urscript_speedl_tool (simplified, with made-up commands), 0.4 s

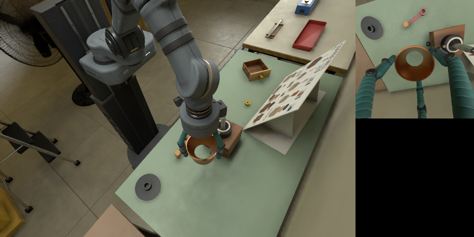R -1 562 296, 0 100 0, 13 0 99, 104. Base. Camera 759, -12 80 59, 99 15 0

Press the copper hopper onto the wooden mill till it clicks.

speedl(in_tool([-0.070, 0.135, -0.165, 0.00, 0.00, 0.00]), a=5)
rq_move(68)
set_base([0.000, 0.000, 0.000])
